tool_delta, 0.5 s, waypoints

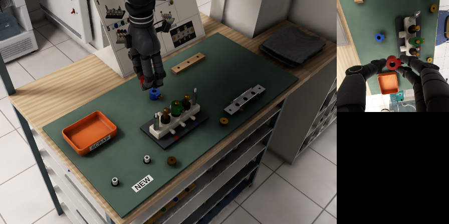R -42 629 733, 4 100 -4, 53 -6 -85, 25, tips 0 -26 176, 15 26 178, -15 16 178. Base. Camera 785, 3 72 69, 100 -4 0

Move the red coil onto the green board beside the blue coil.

R491454600502500500486t500514495i500488497m500489496 B500500500
